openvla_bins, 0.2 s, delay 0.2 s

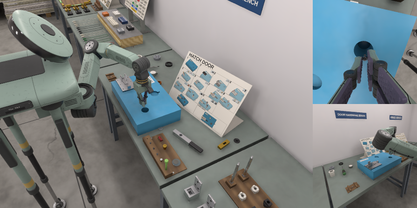R -72 -11 1353, 1 75 66, -79 41 -45, 8. Base. Camera 1042, 0 -74 -67

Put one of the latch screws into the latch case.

111 109 147 127 91 94 14 128 128 128
